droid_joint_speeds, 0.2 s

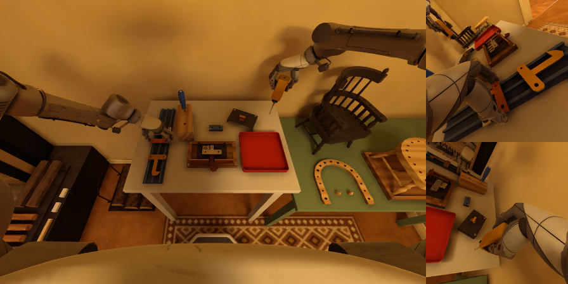R joints 81 63 -87 81 122 -45 -45, 739 -290 223, 4 -2 -100, 43 90 0, 36, tips 14 23 134, 24 75 135, 7 75 135, -11 75 131. L joints 75 57 -125 78 -3 36 58, 594 259 29, -1 -2 -100, 1 100 -2, 84, tips 11 -1 134, 26 -101 136, 7 -101 135, -11 -46 61. Torso joints 846. Base. Head 0 55. Camera 131 0 683, 57 0 -82, 0 -100 0

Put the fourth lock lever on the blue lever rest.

[0.00, 0.00, 0.00, 0.00, 0.00, 0.00, 0.00, 0.80, 0.000, 0.000, 0.000, 0.000, 0.000, 0.000, 0.000, 0.000, 0.000, 0.000, 0.000, 0.000, -0.07, -0.05, 0.02, -0.08, 0.02, 0.01, -0.04, 0.33, 0.000, 0.000, 0.000, 0.005, -0.001, -0.003, 0.000, 0.000, 0.000, 0.000, 0.000, 0.000, 0.000, 0.000, 0.000, 0.00, 0.00, 0.00]
